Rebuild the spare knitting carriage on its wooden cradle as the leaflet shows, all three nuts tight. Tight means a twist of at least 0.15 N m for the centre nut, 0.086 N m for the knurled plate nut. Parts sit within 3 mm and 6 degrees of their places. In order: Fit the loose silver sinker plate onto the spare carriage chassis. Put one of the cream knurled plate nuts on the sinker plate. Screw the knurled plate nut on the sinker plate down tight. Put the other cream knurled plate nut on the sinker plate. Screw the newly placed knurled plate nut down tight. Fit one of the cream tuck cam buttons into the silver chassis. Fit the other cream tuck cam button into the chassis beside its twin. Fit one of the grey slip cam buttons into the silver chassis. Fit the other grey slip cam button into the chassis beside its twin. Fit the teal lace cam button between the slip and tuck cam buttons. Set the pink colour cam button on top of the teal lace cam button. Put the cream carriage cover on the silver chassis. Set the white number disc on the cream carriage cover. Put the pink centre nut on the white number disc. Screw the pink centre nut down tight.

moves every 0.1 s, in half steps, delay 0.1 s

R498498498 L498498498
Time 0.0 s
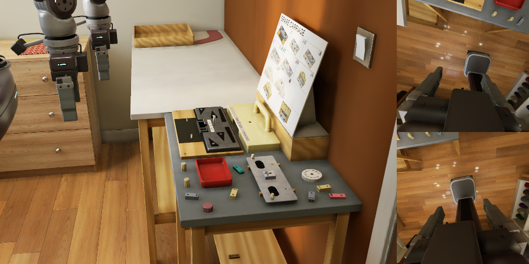C526 R427588467500600500517500401094e397476437 L428595551500600500517500401094e394481530

B503502503
B512506511
R500500500 B524511522
B536517532
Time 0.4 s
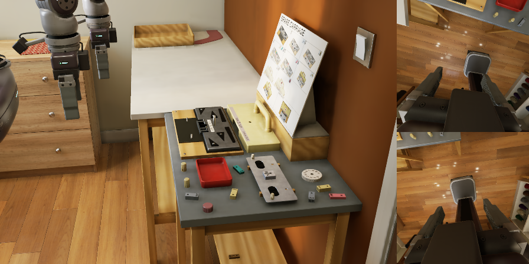C526 R429588470500600500519500402094e399476439 L428594554500600500519500402094e394481532

B546522541
B553526548
B557528552
B558530553
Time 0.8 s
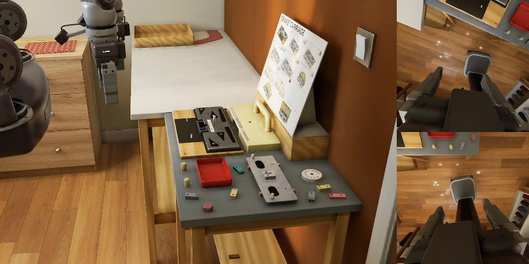C526 R446588493499600500531500405094e417476456 L435595576500600500531500405094e402481548

B556529552
B552527549
B546523543
B538518535
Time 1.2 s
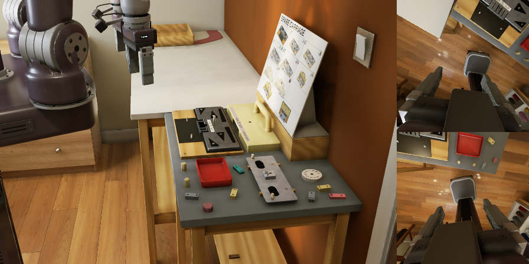C526 R460588523499600499545499411094e438476481 L437595603500600499545500411094e409481571

B527513525
B515507514
B509502504
B516500500
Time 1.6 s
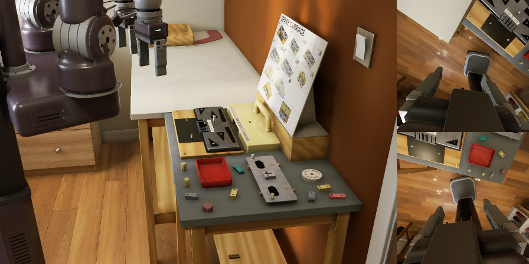C526 R465588536500600499550499414094e447475496 L437595615500600499550500414094e411481582

B530500499
B540500500
B539500500
B528500500
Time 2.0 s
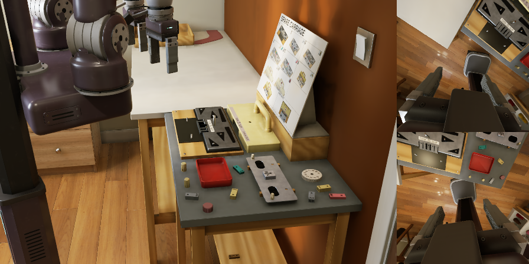C526 R476588541500600500550500414094e456476502 L447595620500600500550500414094e421481588

hold
hold
hold
hold
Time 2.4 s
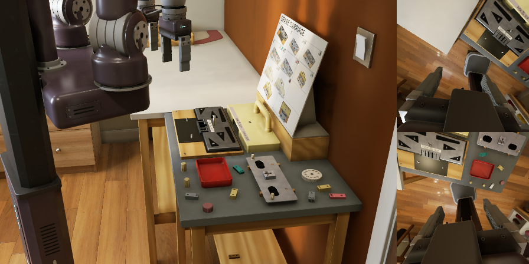C526 R480588544500600499550500413094e462475504 L452595623500600500550500414094e426480591

hold
hold
hold
hold
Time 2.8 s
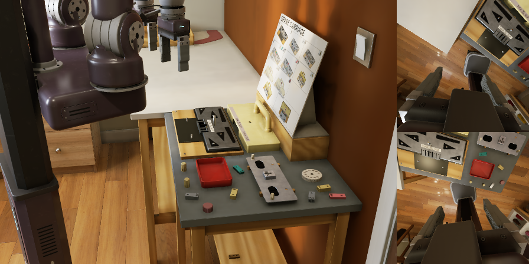C526 R481588544499600499550500414094e462476505 L452595623499600499550500414094e426481591

hold
hold
hold
R502506500e500508502 L502506500e500508500
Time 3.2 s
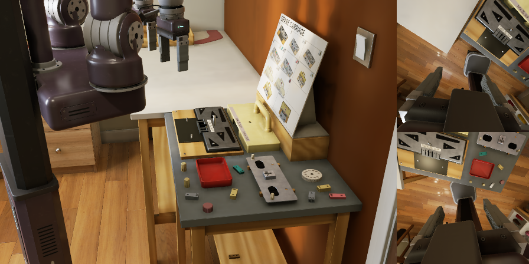C526 R480588544500600499550500414094e462476505 L452595623500600500550500414094e426481591

R502520500e500520500 L502520500e500520500
R500532498e500534500 L500530498e500532500
R498532496e500536498 L498532496e500534498
R498522496e500524498 L498522496e498524498
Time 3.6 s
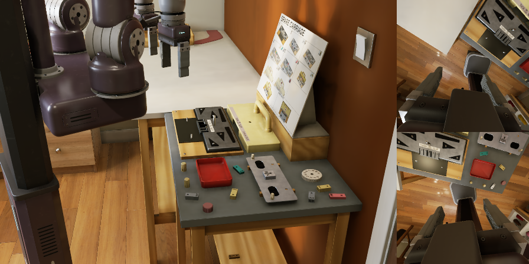C526 R480593544500600499550499414094e462479505 L452600623500600499550500414094e427485592

hold
R500500498 L500498498
hold
hold
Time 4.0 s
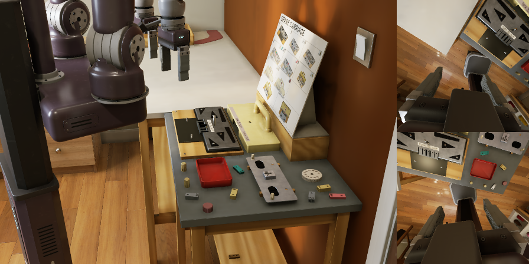C526 R480595544500600499550500414094e462482505 L452602623500600500550500414094e426488591

R513512491500492500460 L485496513
R533526483500484500460 L469494529
R554542475500474500473 L458490540
R569554469500466500500 L454490545
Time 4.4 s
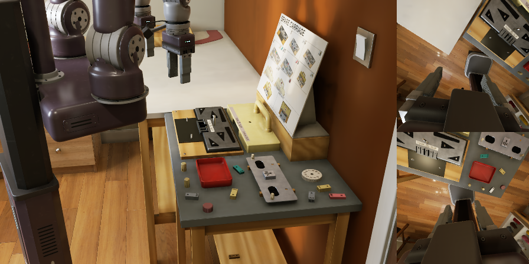C526 R485599542499600499557500418054e464483507 L448601627500600499550499414094e425488593

R583568462500458498500 L461490538
R592574457502454498500 L474494525
R598576454502452498500 L487496511
R598576452500452498500
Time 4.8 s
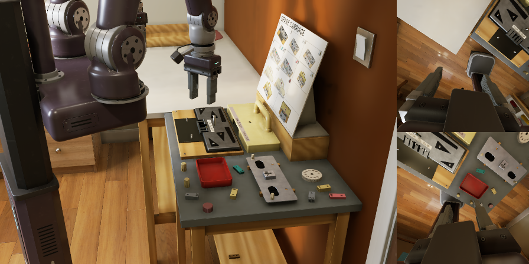C526 R502613534498600500579501438052e479491512 L441600634500600499550499414094e421488596

R598578452500452496500
R596578455500452496500
R596578455500452496500
R596576455500452496500
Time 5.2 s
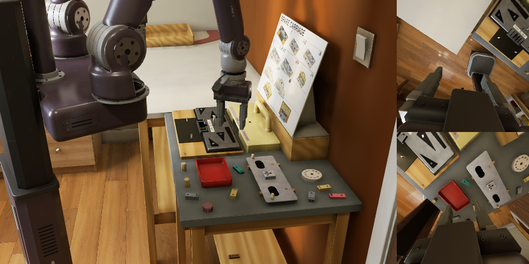C526 R522630525498600500595502469052e499505512 L441600634500600500550500414094e421488596

R592572455500454496500
R583566460500458498500
R569556467500466498500
R554548475500474496500
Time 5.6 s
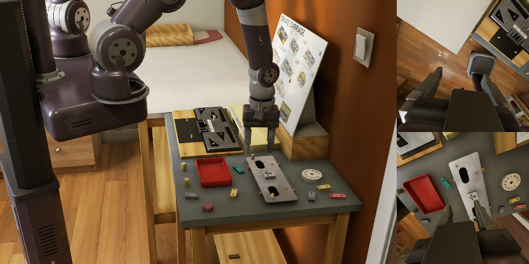C526 R539645516498600500600502500052e514521508 L441600634500600500550500414094e421488596

R535536483500482496500
R519526490500490498500
R508512495
R502504498
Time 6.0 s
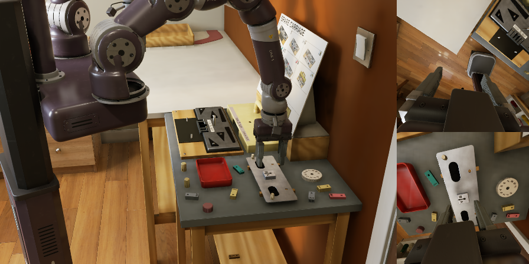C526 R546652513499600500599501511052e520530505 L441600634500600500550500414094e421488596

L498498498
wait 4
R498496498 L498496498
hold
hold
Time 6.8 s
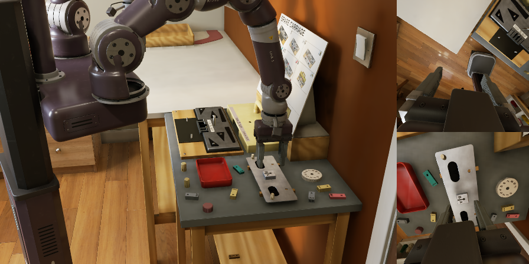C526 R546652513499600500599501511052e520530505 L441600634500600500550500414094e421488596

hold
R500516504
R499532508
R497540506
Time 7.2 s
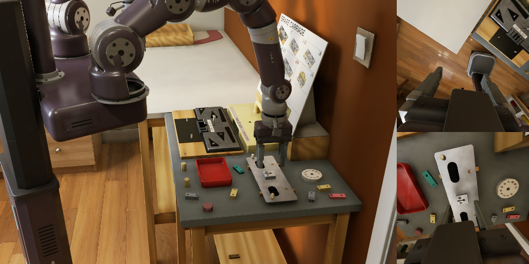C526 R546655514499600500599501511052e520531505 L441599634500600500550500414094e421488596

R498534504
R498530500
R498522498502498498500
R498512498
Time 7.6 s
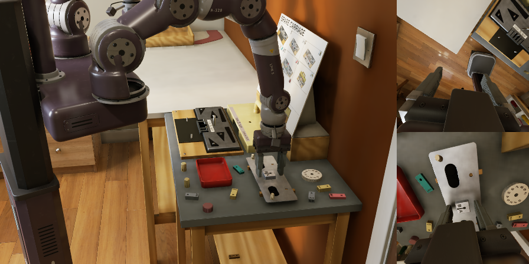C526 R546662514499600499599501511052e522538507 L441599634500600500550500414094e421488596

hold
hold
hold
R498498498500500500463
hold
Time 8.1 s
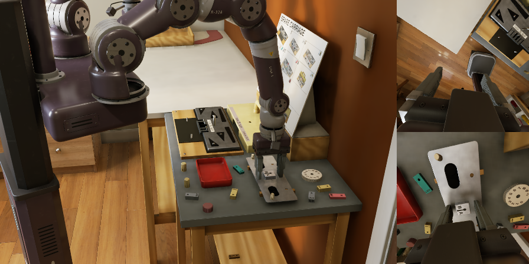C526 R546663514500600500599500512052e522540507 L441599634500600500550500414094e421488596

hold
hold
R498490500
R498472500
R490456505
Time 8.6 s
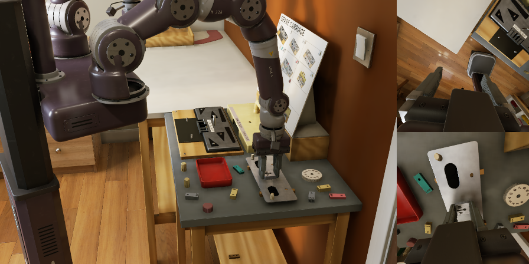C526 R546663514500600500599500512032e522539507 L441599634500600500550500414094e421488596

R475450510
R456460522
R437474536
R418486548
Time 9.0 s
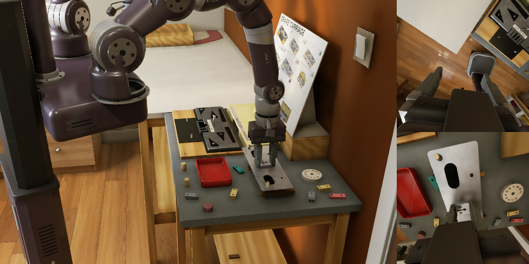C526 R539653518500600500599500511032e516529511 L441599634500600500550500414094e420488596

R403494556
R393498560
R389498563
R390498565500500502500
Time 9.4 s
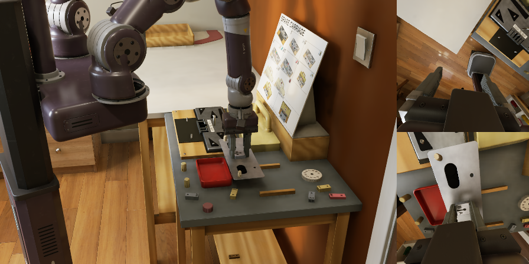C526 R520653530500600500599500511032e505526524 L441599634500600500550500414094e421488596

R392498567
R399498576
R410498587
R425496598
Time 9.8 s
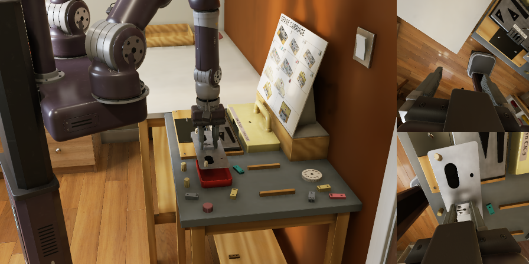C526 R501653543500600500599500511032e494526535 L441599634500600500550500414094e421488596

R438496608
R451496615
R459496616
R466496612
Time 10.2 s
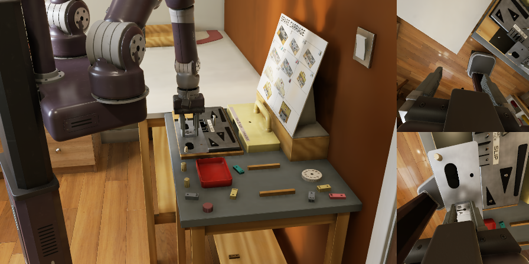C526 R488653565500600499599500511032e479528546 L441600635500600500550500414094e421488596

R474498603
R478502584
R482508566
R488512543
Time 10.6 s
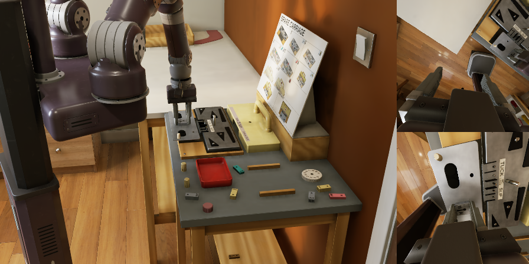C526 R483653587500600498599500511032e472535553 L441600635500600500550500414094e421488596

R494518523
R499514510
hold
R500498498
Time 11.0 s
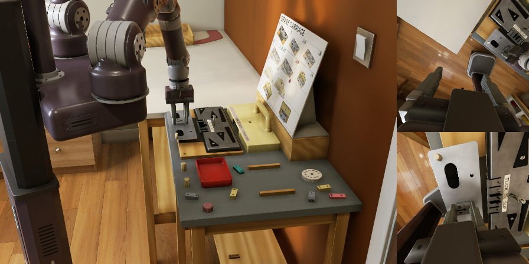C526 R481657593500600499599500511032e471541555 L441600634500600500550500414094e421488596

hold
hold
hold
R500502500
R502508500
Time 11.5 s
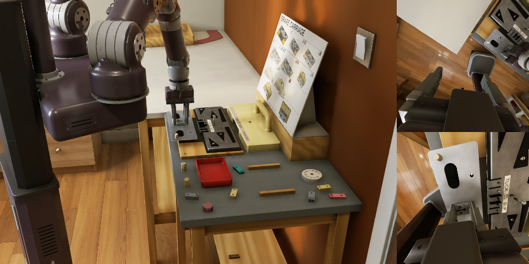C526 R481657593500600499599500511032e471541556 L441600634500600499550500414094e421488596

R502508498
R500504498
R498502498
R498502498 L498498496
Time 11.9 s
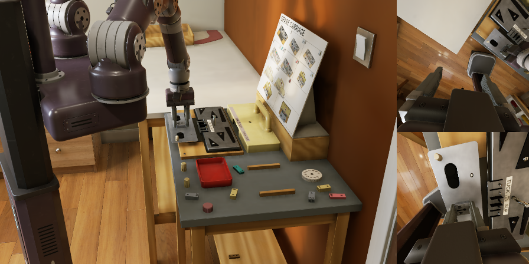C526 R482659593500600499599500511032e471543556 L441600634500600499550500414094e421488596

R500502498
R500504498
R500506498
R500508496
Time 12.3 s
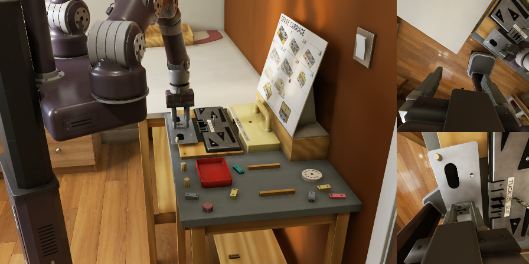C526 R482661593500600499599500511032e471545556 L441600634500600499550500414094e421488596

R500506496
R500502498
hold
hold
R500502498500500500510
